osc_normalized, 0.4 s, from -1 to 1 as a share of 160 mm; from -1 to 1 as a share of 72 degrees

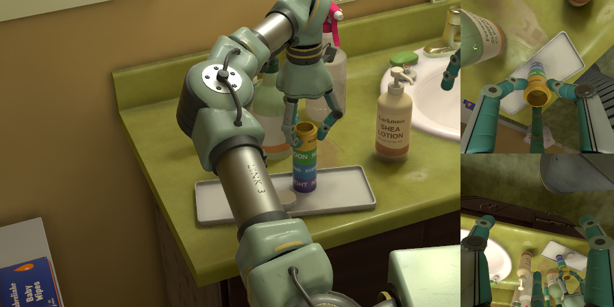R 443 -93 255, 0 0 -100, 0 100 0, 142, tips 0 -82 147, 71 41 147, -71 41 147. L 611 159 120, 0 0 -100, -14 -99 0, 36, tips 0 25 145, 22 -13 145, -23 -13 145. Base. Camera -518 310 853, 83 -1 -56, -6 -100 -6

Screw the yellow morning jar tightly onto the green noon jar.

[-0.007, -0.003, 0.003, 0.000, 0.000, 0.000, -1.00, 0.000, 0.000, 0.000, 0.000, 0.000, 0.000, 0.000, 0.000, 0.000, -0.025, 0.007, -0.147, 0.001, 0.000, -0.439, 0.71, 0.000, 0.008, 0.006, 0.006, -0.007, 0.011, -0.007, -0.008, 0.013, 0.000, 0.000, 0.000]
